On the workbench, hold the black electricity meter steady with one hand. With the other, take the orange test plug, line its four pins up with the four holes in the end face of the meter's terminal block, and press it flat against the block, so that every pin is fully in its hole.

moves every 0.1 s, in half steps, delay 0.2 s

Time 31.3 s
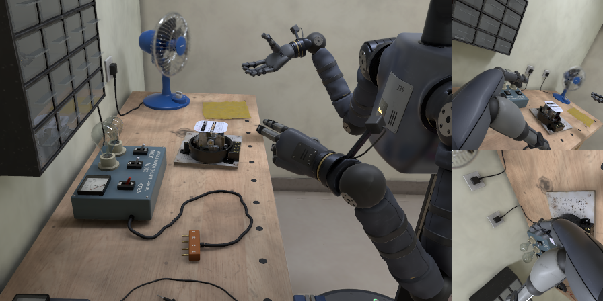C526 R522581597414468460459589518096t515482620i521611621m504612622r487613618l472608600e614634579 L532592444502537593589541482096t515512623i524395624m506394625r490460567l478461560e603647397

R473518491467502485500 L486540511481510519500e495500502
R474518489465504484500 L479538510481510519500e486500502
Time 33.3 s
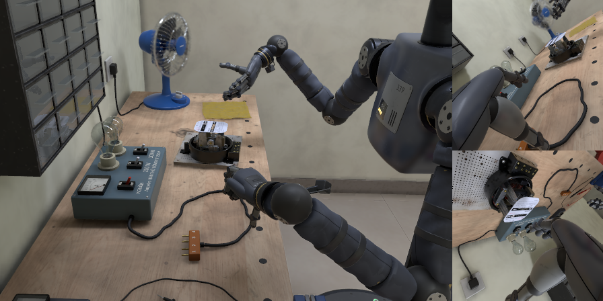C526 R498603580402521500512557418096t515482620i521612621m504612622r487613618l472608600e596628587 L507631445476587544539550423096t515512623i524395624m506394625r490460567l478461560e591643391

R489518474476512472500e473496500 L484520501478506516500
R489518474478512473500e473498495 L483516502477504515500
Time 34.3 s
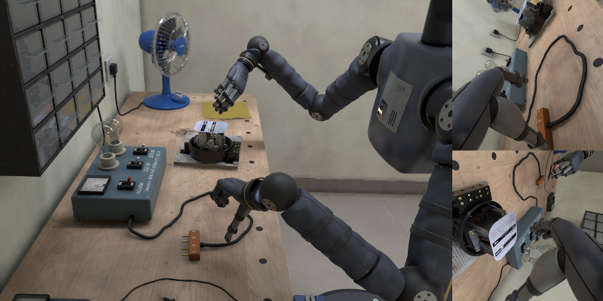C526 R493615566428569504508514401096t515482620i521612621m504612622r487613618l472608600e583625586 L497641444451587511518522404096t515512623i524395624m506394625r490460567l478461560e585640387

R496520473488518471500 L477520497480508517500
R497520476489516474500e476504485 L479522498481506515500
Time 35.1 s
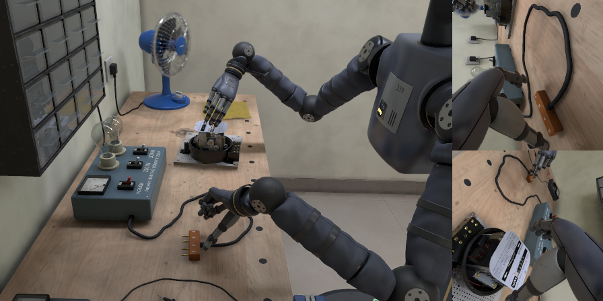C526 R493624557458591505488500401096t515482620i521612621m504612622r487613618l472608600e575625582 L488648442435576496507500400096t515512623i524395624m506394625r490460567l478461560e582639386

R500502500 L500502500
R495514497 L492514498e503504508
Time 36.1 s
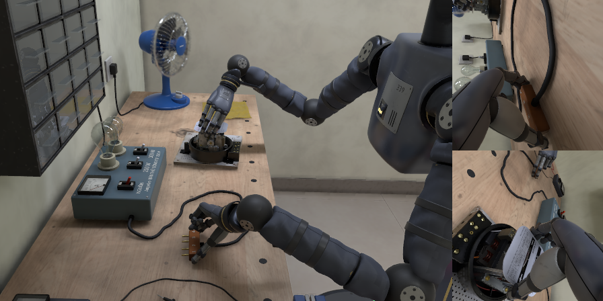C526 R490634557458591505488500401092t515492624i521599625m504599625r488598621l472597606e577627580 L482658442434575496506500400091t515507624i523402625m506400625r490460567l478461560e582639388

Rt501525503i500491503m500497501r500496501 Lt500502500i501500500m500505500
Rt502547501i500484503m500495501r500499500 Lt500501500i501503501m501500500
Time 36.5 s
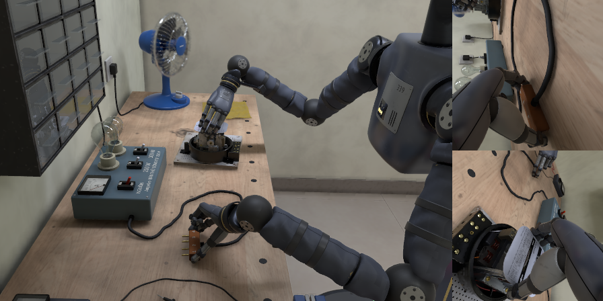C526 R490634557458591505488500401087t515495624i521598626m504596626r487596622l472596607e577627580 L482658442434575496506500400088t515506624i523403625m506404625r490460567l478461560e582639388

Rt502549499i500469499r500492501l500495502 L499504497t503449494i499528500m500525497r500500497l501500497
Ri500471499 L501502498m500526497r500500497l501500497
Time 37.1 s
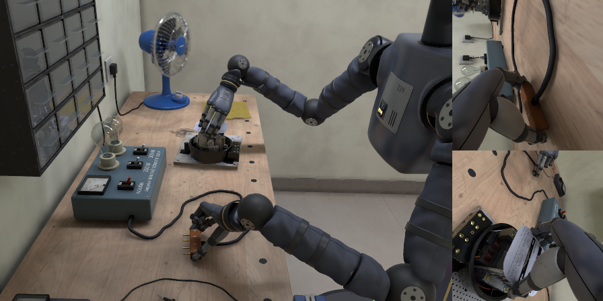C526 R490634557458591506488501401084t514493624i521592625m505593625r487595622l472591608e577627580 L483655442435576496506500400082t515501625i523404625m507404625r490460561l479461555e581639388

R499502497t504551499m499486499r501494500 L550468573500506500500i499528499r500499497l500499498e508516533
R499502497497502501500 L553480588500508500500e510520546
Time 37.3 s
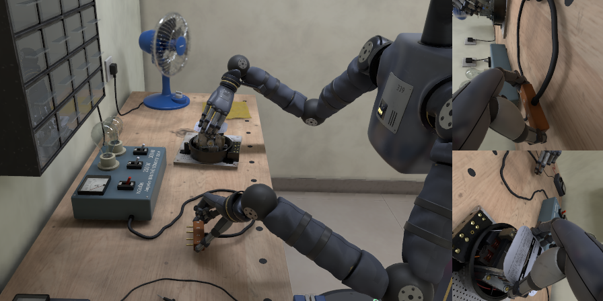C526 R490634556458590507487501401084t514493624i521592625m505593625r487595622l472591608e577627580 L487651448435576497504500400082t515501625i523404625m507404625r490460560l479461554e581640389

R499502497496502500500 L552490595500508500500e508518549
R499502497496504500500 L552494595500508500500r499499498l500499499e507516551
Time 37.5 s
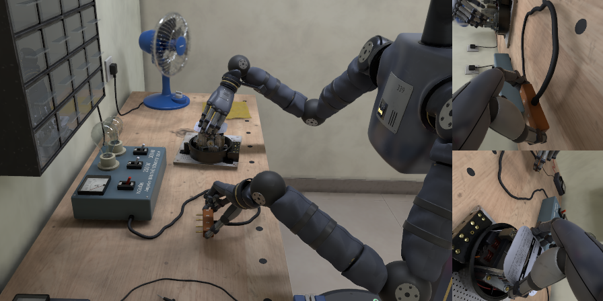C526 R490634556458590507487501401084t513493624i521592625m505593626r487595621l472591608e577628580 L494648460434575499501500400082t515501625i524405625m507404625r490459558l479460553e582642395

R497502496t506551499r501492501 L551498597501508498500e497510541
R497502496497504501500 L548500599501508498500e485502528
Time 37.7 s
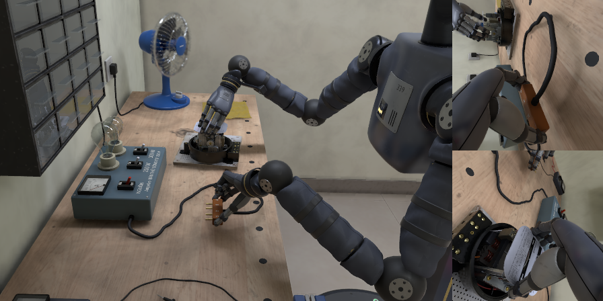C526 R490634556458590507486501401084t513493624i521592625m505594626r487595621l472591608e577628580 L498648467434575500499499400082t515501625i524405625m507405625r490459558l479460552e583643400

L543500599502510501500r500498499l500499499e470492518
R499502497 L542502601502510501500e459486515
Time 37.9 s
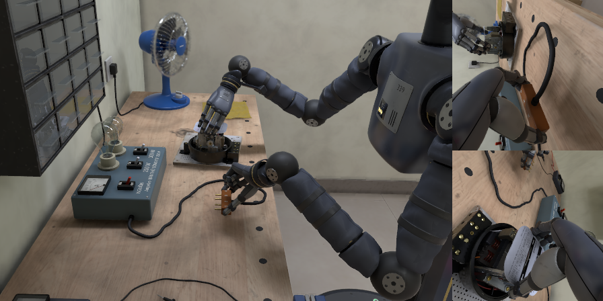C526 R489634556458590508485501401084t513494624i522592625m505594626r488595621l472591608e577628580 L503648478435576502496500400082t515501625i524405625m507405625r490459557l478459552e581644403

R499502497496504498500t508551499 L541504600501508498500e453482521
R499502497 L540506602501508498500e465490545
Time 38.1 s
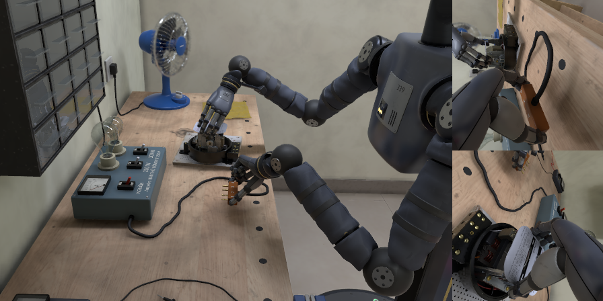C526 R489634556458590508484501401084t513493624i522592625m505594626r488595621l472591608e577628580 L508648489434575505492500400082t515501625i524405625m507405625r490457556l478458551e577642405

R499502497497504501500 L537506603500510500500
R499502497497506501500t508551499i498479501r500493501 L537506603500510500500
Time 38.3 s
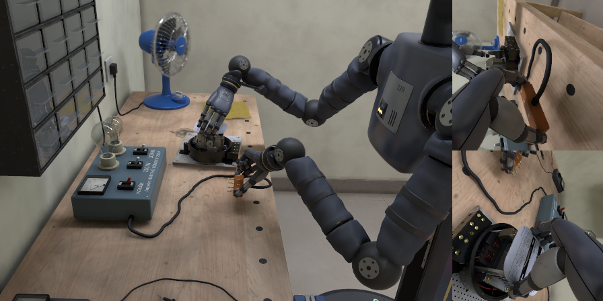C526 R489634555458591508484501401084t513493624i522592625m505594626r488595621l472591608e577628580 L512649500435576506490500401082t515501625i524405625m507405625r490457556l478458551e573641410

L534504603502510501500
R499502497 L531506606503510499500e475484566
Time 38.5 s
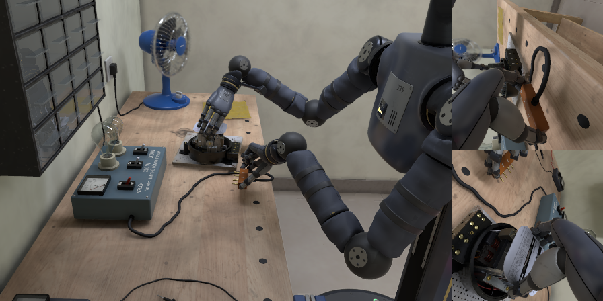C526 R489634555458590509482501402084t513494624i522592625m505594626r488595621l472591608e577628580 L516650511435576508487499401082t515501625i524405625m507405625r490457556l478458551e572641418

R499502497496504500500t509551499i499477500 L526508606501510498500e449466555
L521510603500508500500e438454554
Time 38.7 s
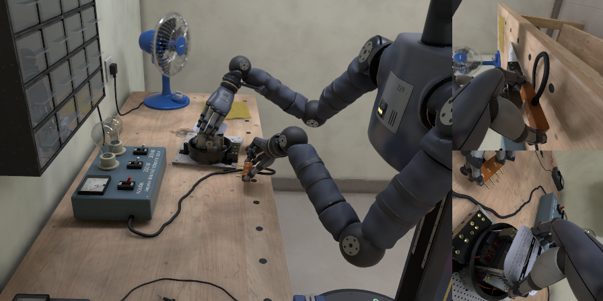C526 R489634555458590509482501402085t513494625i521593625m505594626r487595621l472591608e577628579 L519650523435576511483500401082t515502625i524405625m507405625r490457556l478458551e570640425

L517510592e446452553
L511510578503504499500e456456549
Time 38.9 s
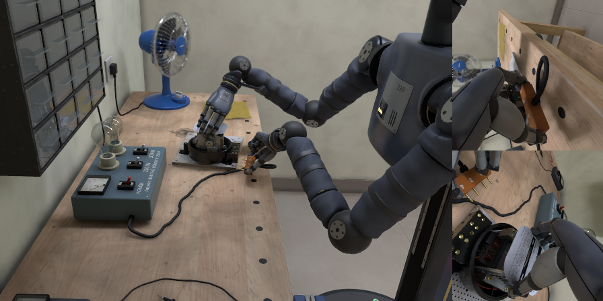C526 R489634555458590509482501402085t513494624i521593625m505594626r488595621l472591608e577628579 L521652534436576512480499402082t515502625i524405625m507405625r490457556l478458551e563635431

R498502499497504501500 L504508558e467462537
L499506538e475470526
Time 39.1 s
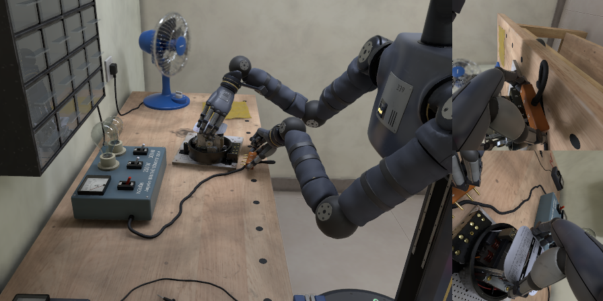C526 R489634555458590509482501402085t513494624i521592625m505594626r488595621l472591608e577628579 L522653543436575513479499402082t515502625i524405625m507405625r490457556l478458551e558630437

Rt510551499m498486498 L500502518t504451494e486482513
L499500506e495494504
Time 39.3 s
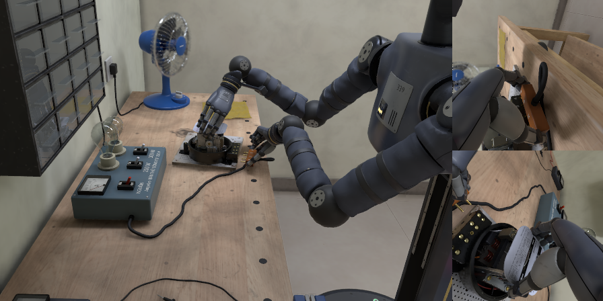C526 R489634555458590509481501402085t514494624i521592625m505594626r488595621l472591608e577628579 L522654547436576514479500402082t515502625i524405625m507405625r490457556l478458551e556627440

Le499500502
hold
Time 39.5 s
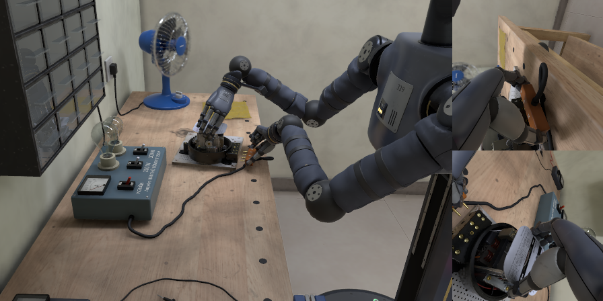C526 R489634555458590509481501402085t514494624i521592625m504594625r488595621l472591608e578628579 L522654548436576514479500402082t516502625i524405625m507405625r490457556l478458551e555626440

hold
Le481484497
Le465468493
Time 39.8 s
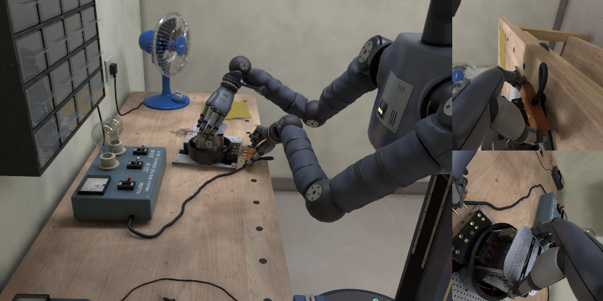C526 R489634555458590509481501402085t514494624i521592625m504594625r488595621l472591608e577628579 L522654548436576514479500402082t516502625i524405625m507405625r490457556l478458551e555626440

Rt511550499 Le460460495
Le460456495
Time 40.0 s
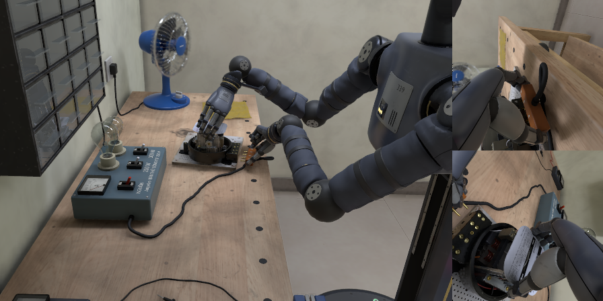C526 R489634555458590509481501402085t514494625i521592625m504594625r487595621l472591608e577628579 L522654548436576514479500402082t516502625i524405625m507405625r490457556l478458551e551623440

L501498503500498500500e471466503
L502496510500494500500e493484514
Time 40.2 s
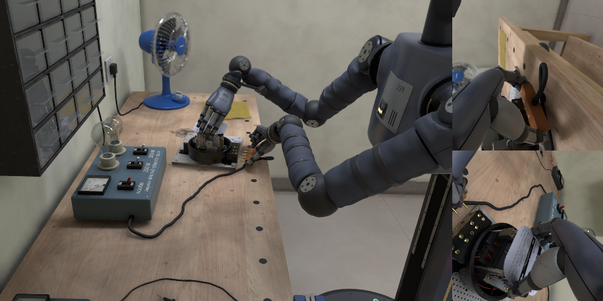C526 R489634555458590509481502402085t514493625i521592625m504594625r488595621l472591608e577628579 L522654548436575514479500402082t516502625i524405625m507405625r490457556l478458551e547618439

L500494513501494498500e501494516
L497496510e497490510
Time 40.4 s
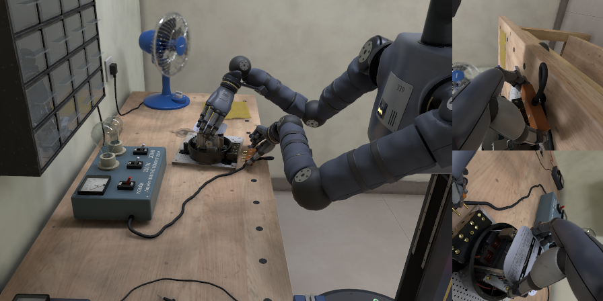C526 R489634555458590509481502402085t515493625i521592625m504594625r488595621l472591608e577628579 L522653549436575513481500402082t516502625i524405625m507405625r490457556l478458551e546616440

L492500503e492488503
L488500501
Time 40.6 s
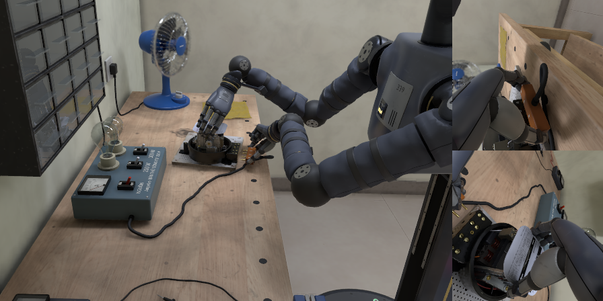C526 R489634555458590509481502402085t515493625i521592625m504594625r487595621l472591608e577628579 L522653550436576512482501402082t516502625i524405625m507405625r490457556l478458551e546615441

L487500502
L487498502
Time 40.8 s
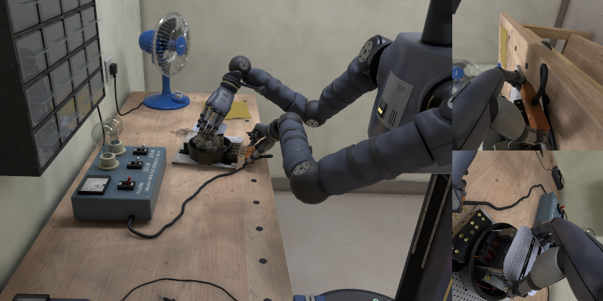C526 R489634555458590509481502402085t515493625i521592625m504594625r487595621l472591608e577628579 L521653550436576512482500402082t516502625i524405625m507405625r490457556l478458551e545614441

L490500502
hold
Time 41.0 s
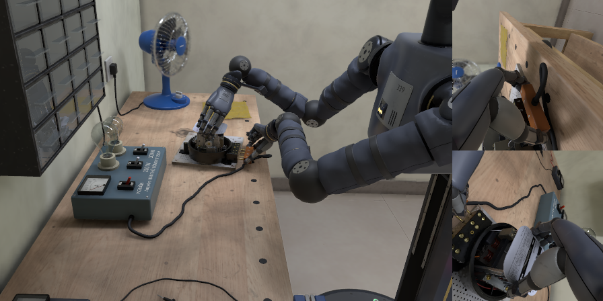C526 R489634555458590509481502402085t515493625i521592625m504594625r487595621l472591608e577628579 L520653550436576512482501402082t516502625i524405625m507405625r490457556l478458551e545614442

hold
hold
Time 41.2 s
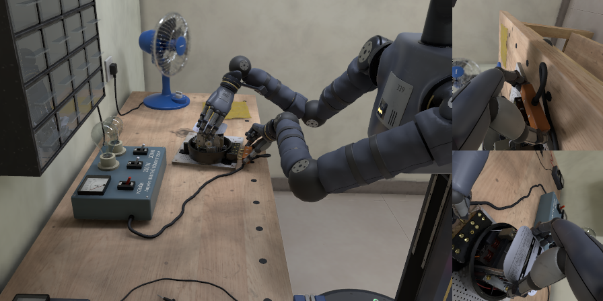C526 R489634555458590510481502402085t515493625i521592625m504594625r487595621l472591608e577628579 L519653550436576512482501402082t517502625i524405625m507405625r490457556l478458551e544613442

L495500502
L487500502
R501504498 L485498503
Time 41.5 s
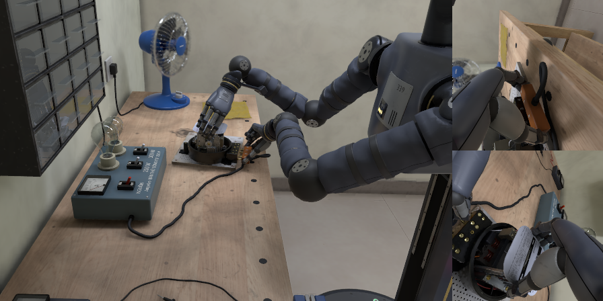C526 R489634555458590510481502402085t515493625i521592625m504594625r487595621l472591608e577628579 L519653551436576512482501402082t517502625i524405625m507405625r490457556l478458551e544613442

R504506497 L483498502
R506510497t508550499i499477500 L483500502
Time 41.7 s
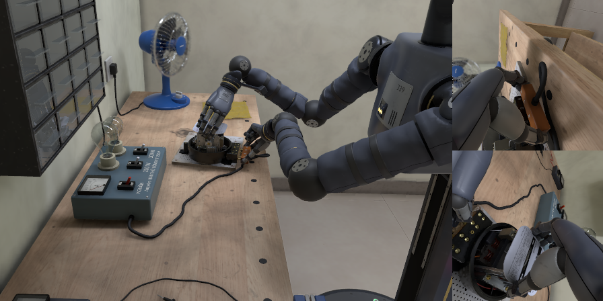C526 R489634555458590510481502402085t515493625i521592625m504594625r487595621l472591608e577628579 L517653551436576512482501402082t517502625i524405625m507405625r490457556l478458551e544613442

R506512497 L482500504
R506514497 L479500505
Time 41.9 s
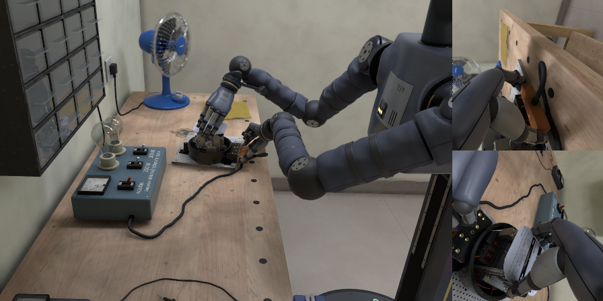C526 R489634555458590510481502402085t515493625i520592625m504594625r487595621l472591608e578628579 L516653551436576512482501402082t517502625i524405625m507405625r490457556l478458551e544612442

L475500505
R506514497
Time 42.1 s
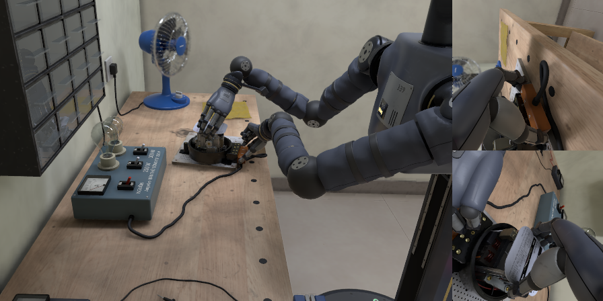C526 R490634555457590510480501402085t512494624i519592625m503594625r486596621l472591608e578629579 L515653551436576513481500402082t519503625i525406625m508406625r490457556l478458551e544612443

R506512497t506551499i501475500m501486499 Lt499449494i497525500m498522497
R505508496 L489502499
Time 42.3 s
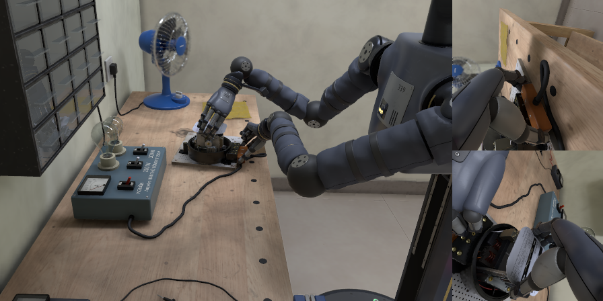C526 R489635555457590510480501402084t510494624i519592625m503594625r486596621l472591608e578629579 L515653552436576512481500402082t520503625i526406625m509406625r490457556l478458551e543611443

R502506496 L499502497
R501502498 L507502495
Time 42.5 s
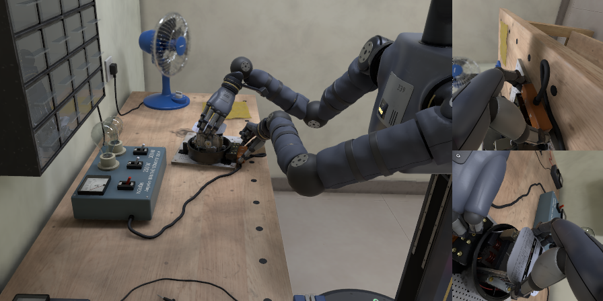C526 R489635555457590509480501402084t508494624i519592625m503594625r486596621l472591608e578629579 L515653552436576512481500402082t520503625i526406625m509406625r490457556l478458551e544611443

R499500497 L513500496
L513500496
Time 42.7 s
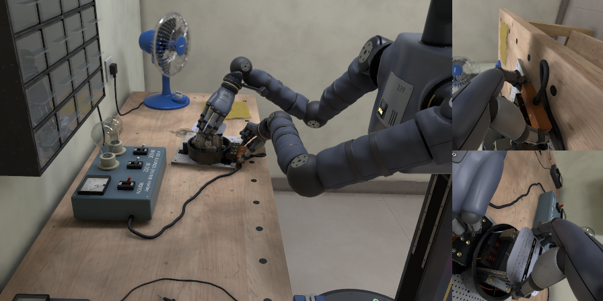C526 R489634555458590509480500402084t509494624i520592625m504594625r486596621l472591608e578629579 L515653551436576512482500402082t518502625i524405625m508406625r490457556l478458551e544612443

hold
Lt504450494m499524497
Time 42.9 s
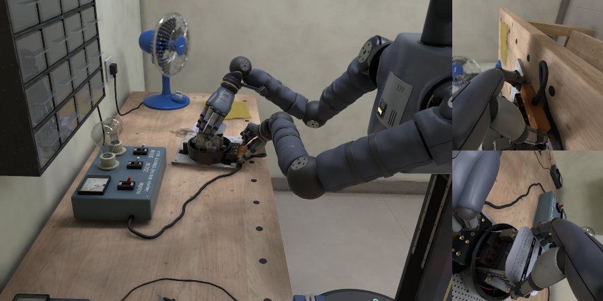C526 R489634555458590509480501402084t511494624i521592625m505594625r487596621l472591608e578629579 L516653551436576512482500402082t516502625i524405625m507405625r490457556l478458551e544613442

L508498502
Rt503539501i499481500m499489499r500495501 L506498501500500500500t504462498i499520500m499518498
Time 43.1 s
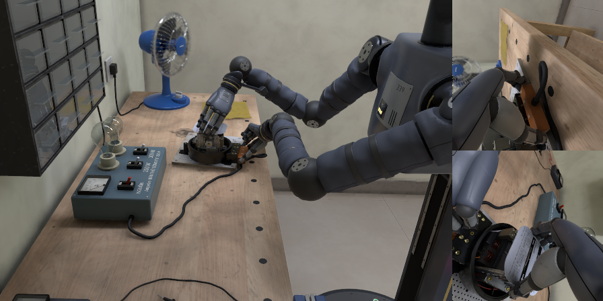C526 R489634555458590509480501402085t512494624i521592625m505594625r487596621l472591608e578629579 L516653551436575512482501402082t516502625i524405625m507405625r490457556l478458551e544613442

Rt501513502i500494501m500496500r500498500 L504498500t501487501i500507501m500506500
Rt500499499i500501500m500501500r500501500l500501500 L503498499t500501500i500499500m500499500
Rt500498499i500502500m500502500r500502500l500502499 Lt500502500i500498500m500498500
R499500502t500497498i500502500m500504500r500504500l500503499 Lt500503500i500497500m500497500
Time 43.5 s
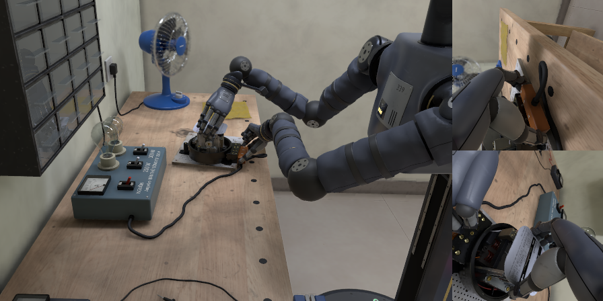C526 R489634555458590509480501402087t512492624i521594625m505594626r487596621l472592608e578629579 L516653551436575513482501402084t516503625i524404625m507404625r490457556l478458551e544613442

Rt500496498i500503500m500504500r500504500l500505498 Lt500503500i500496500m500496500
Rt501489494i500518495m500518495r500517496l499515492 Lt500506499i500494500m500491500r500502503l501502502
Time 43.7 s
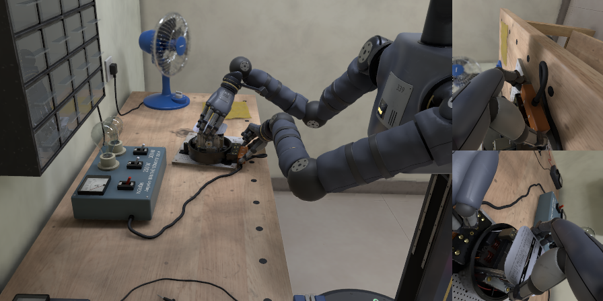C526 R489634555458590509480500402091t512491623i521596625m505596626r487598621l473591608e578629579 L516653551436576513482501402088t516505624i524402625m507403625r490457556l478458551e544613442

R500492500t501486494i500523492m499517495r500516495l500517490 L505494496t500505499i500494499r500502506l500501503
R500482500t501490495i500517493e490496497 L511484492t500504499i500496499r500501504l501502506
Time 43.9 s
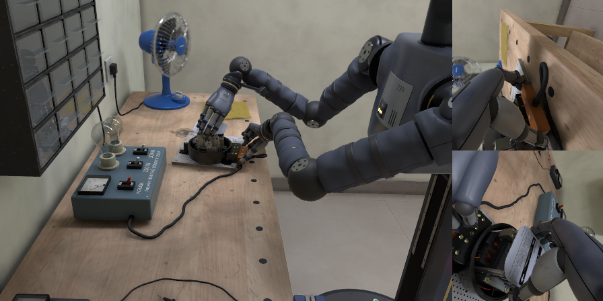C526 R489634555458590508480500402096t513484620i521606623m505607623r487608620l472600605e578629579 L516653551436576512482501402096t516509624i524397625m507397626r490458557l478459552e544613442

R501466503t502497499i500504497e484490501 L520472479r500500503
R502452505t503502501i500498500e478484507 L528462463m499500500r500500502l500501502
